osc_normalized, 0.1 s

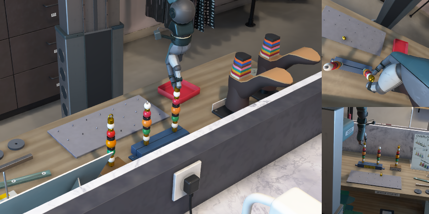R 626 -22 199, 58 -15 -80, -77 20 -60, 14, tips 15 26 124, 16 66 125, 6 44 74. Base. Camera 1838 -828 1048, -72 44 -54, 50 86 4

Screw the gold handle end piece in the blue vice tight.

[-0.003, 0.002, -0.001, 0.003, 0.005, 0.011, 0.76, -0.002, -0.022, 0.010, 0.000, 0.007, 0.006, 0.000, 0.000, 0.000, 0.000, 0.000, 0.000]
